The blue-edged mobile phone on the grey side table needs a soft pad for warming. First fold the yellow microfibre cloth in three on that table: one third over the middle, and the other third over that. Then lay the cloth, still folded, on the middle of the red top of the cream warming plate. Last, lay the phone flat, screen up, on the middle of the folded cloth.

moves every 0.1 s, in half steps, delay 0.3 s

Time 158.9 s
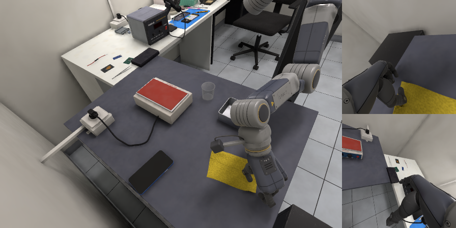C550 R510578491500600500401500490096t515488623i521606624m504606625r487607622l472604602e578571452 L540638291500600501465499594018t517476606i517430608m507456574r490460566l479461559e590604365

L501520504
L503516503
L503512503t500499500
L501508504t500497499i500502499m500500499r500500499
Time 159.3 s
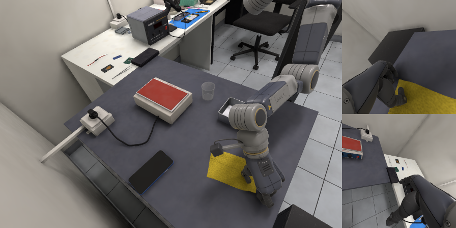C550 R510578491500600500401500490096t515488623i521606624m504606625r487607622l472604602e578571452 L540643291500600501463499593018t517476606i517430608m507456574r490460566l479461559e590605366

L500508506t500495499i500504499m500500497r500500497l501499498
L500506506t500495499i501506499
L500506506t500495499m500500497r500500497l501499497
L501504507t500496500i500504500m500500497r500500497
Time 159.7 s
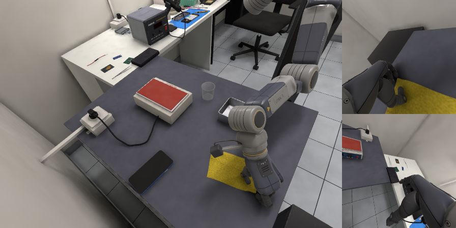C550 R510578491500600500401500490096t515488623i521606624m504606625r487607622l472604602e578571452 L540644292499600500462499593016t517475605i517431607m507456574r490460566l479461559e590606367

L500504508t500497500i500503500m500500497r500500497l500500498
L500504508t500497500i500503500m500500497r500500497l500500498
L500504508t500497500i500503500m500500497r500500497l500500498
Lt501497500i501503500m500500497l500499498
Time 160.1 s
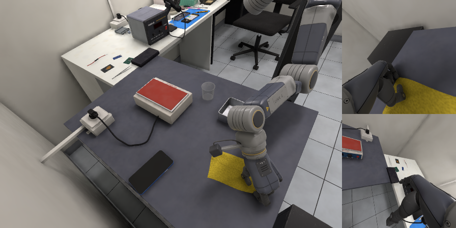C550 R510578491500600500401500490096t515488623i521606624m504606625r487607622l472604602e578571452 L540644292499600500462499593007t517469604i518437605m507456569r490460562l479460556e590606367

L500504508i501503500m500500497r500499497l500499498
Lt500498500i500503500m500500497l500499498
L499502507t500498500i500503500m500499498l500499498
L499502507i500503501m500499498r499499499
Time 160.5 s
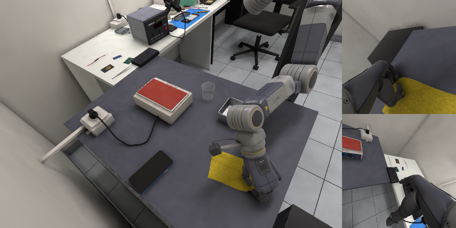C550 R510578491500600500401500490096t515488623i521606624m504606625r487607622l472604602e578571452 L540645293499600500462499593001t518464604i519440605m507456566r490460559l479460553e590606367

L500502508t500498501
L500502508t500498501i500502501r500499499
L499504507t500497500i500502500r500499499
L500504506i500503500
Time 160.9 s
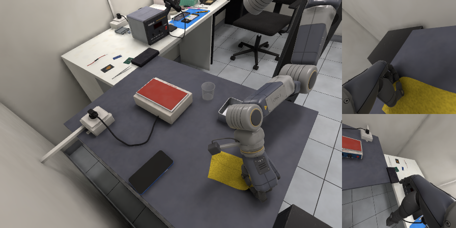C550 R510578491500600500401500490096t515488623i521606624m504606625r487607622l472604602e578571452 L539645294499600500462499593000t518462603i519444605m507455563r490458557l478458551e590607368

Lt500498500
hold
Lt500497500i500503500
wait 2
L501498507i501504499
L499490510
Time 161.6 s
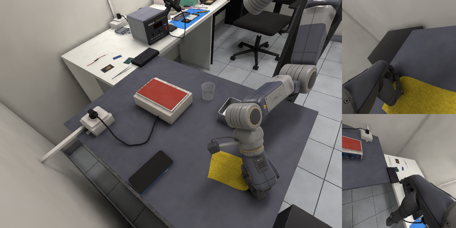C550 R510578491500600500401500490096t515488623i521606624m504606625r487607622l472604602e578571452 L539644294499600500462500593000t518459604i519446606m507455562r490457556l478458551e590607368

L497484511t501496499
L497478514500502500500
L497480517500512500500i500504498
L496484518500522500500t500496498
L497490511500516500500
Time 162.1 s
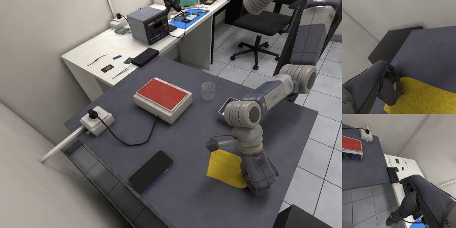C550 R510578491500600500401500490096t515488623i521606624m504606625r487607622l472604602e578571452 L538643296500600501463499593000t518459605i520446606m507455562r490457556l478458551e590607368

L499494504i501505498
L500498503500502500500
hold
Lt501495498
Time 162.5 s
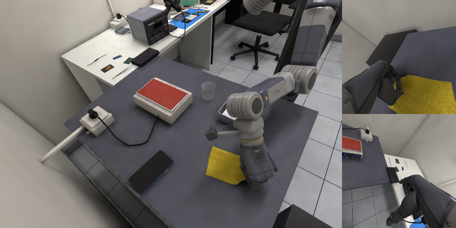C550 R510578491500600500401500490096t515488623i521606624m504606625r487607622l472604602e578571452 L537640299500600501473499596000t518459605i519446607m507455562r490457556l478458551e592609369

L503496503499502501500
L502494510499512501500t501495497
L499492518500524500500
L497492523500536500500e530516507
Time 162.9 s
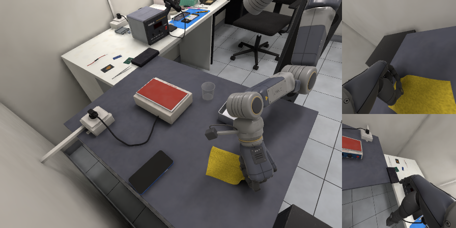C550 R510578491500600500401500490096t515488623i521606624m504606625r487607622l472604602e578571452 L537640299500600501474499596000t518459606i519447607m507455562r490457556l478458551e592609370

L499494524499544499500
L502498521497546500500
L503500520499548501500
L504502518500548500500
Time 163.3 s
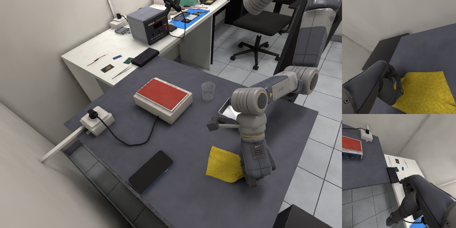C550 R510578491500600500401500490096t515488623i521606624m504606625r487607622l472604602e578571452 L537639302500600501491499600000t518459606i519447607m507455562r490457556l478458551e596612371

L504502516500544500500
L504502510499528501500
hold
hold
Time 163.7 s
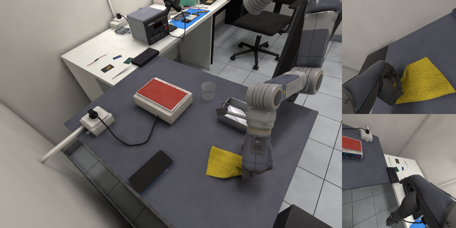C550 R510578491500600500401500490096t515488623i521606624m504606625r487607622l472604602e578571452 L537639306500600499527500596000t518459605i519447607m507455562r490457556l478458551e604616375

hold
hold
L503500506500522500500
L506502508500546500500
L509502508500554500500
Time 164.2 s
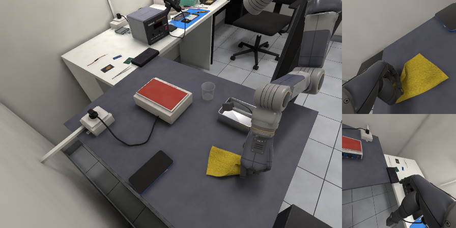C550 R510578491500600500401500490096t515488623i521606624m504606625r487607622l472604602e578571452 L537640307499600499539501592000t518459605i519447607m507455562r490457556l478458551e606618376

L509502508499554501500e525496491
L509502508499552501500e524494487
L511502506500552500500
L514500503500550500500
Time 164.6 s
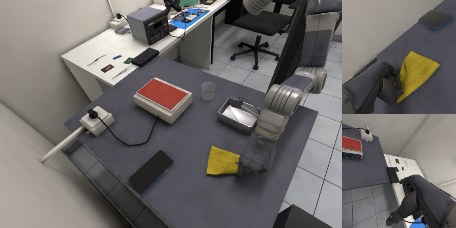C550 R510578491500600500401500490096t515488623i521606624m504606625r487607622l472604602e578571452 L538640308500600499563501578000t518459605i519447607m507455562r490457556l478458551e609618376

L518496501499542501500
L521490498499524501500
L521486498
L511488500
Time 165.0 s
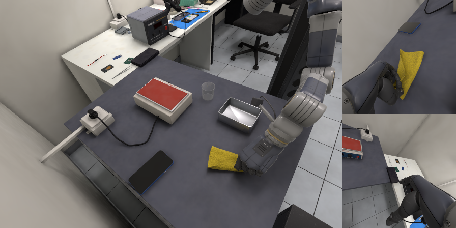C550 R510578491500600500401500490096t515488623i521606624m504606625r487607622l472604602e578571452 L540641309499600499588501548000t518459605i519447607m507455562r490457556l478458551e614616373

L504494501
hold
hold
L506498506
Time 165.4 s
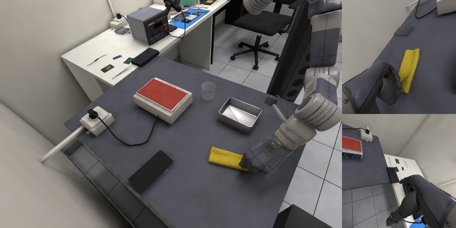C550 R510578491500600500401500490096t515488623i521606624m504606625r487607622l472604602e578571452 L543639308498600499593502538000t518459605i519447607m507455562r490457556l478458551e615616372

L511500511
L513502513
L511504511
L509506511
L507506510
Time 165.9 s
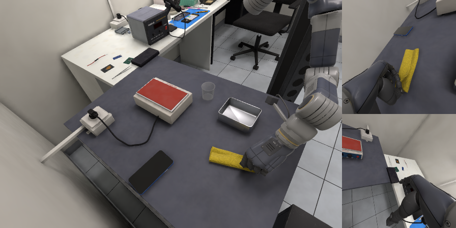C550 R510578491500600500401500490096t515488623i521606624m504606625r487607622l472604602e578571452 L544639309498600499592502538000t518459605i519447607m507455562r490457556l478458551e616616373

L504504507
hold
L503498503
hold
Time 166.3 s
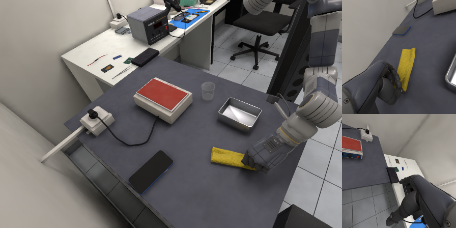C550 R510578491500600500401500490096t515488623i521606624m504606625r487607622l472604602e578571452 L546641311498600499592502538000t518459605i519447607m507455562r490457556l478458551e617618375

hold
L501500501
L501502501
L504502504t500498499i500502499m500500503r500501502l500501501
L509500506t500502500i500498500m500501506r500502506l500501503
L511498506t499514501i498487501m500501510l501503506
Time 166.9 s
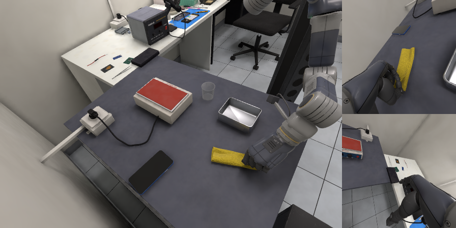C550 R510578491500600500401500490096t515488623i521606624m504606625r487607622l472604602e578571452 L546641312498600499592502538000t518459605i519447607m507455562r490457556l478458551e617618376

L513496507t499507502i499495501l501502507
L516494507t499511501i498490500r500500502
L516490507t500509501i499492500m499500502r500500502
L514482508m499500502r500500502
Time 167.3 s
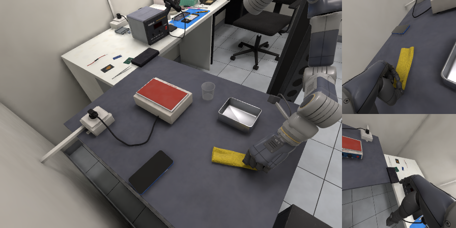C550 R510578491500600500401500490096t515488623i521606624m504606625r487607622l472604602e578571452 L548642312498600499592502538000t518463606i519443607m507456568r490459561l478460554e618619377

L511472506501498499500t500503500i500497500r500500502
L507466504503486500500t500503499i500496499m500500501r500500502
L501464501503474500500t499503499r500500502
L493470501503470497500i499497500
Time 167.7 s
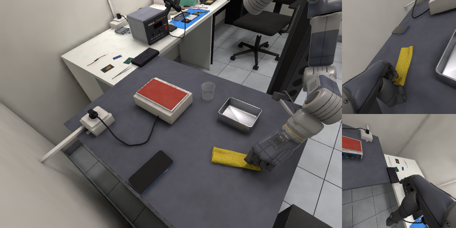C550 R510578491500600500401500490096t515488623i521606624m504606625r487607622l472604602e578571452 L551640313498600499592502538016t517475607i517431608m506456574r490459564l479461559e619620378

L486476500503468497500t500501500e490492487
L479486502503468497500
L475494500503468497500
L469500500503468497500t500498499i500503499m500500499r500500499
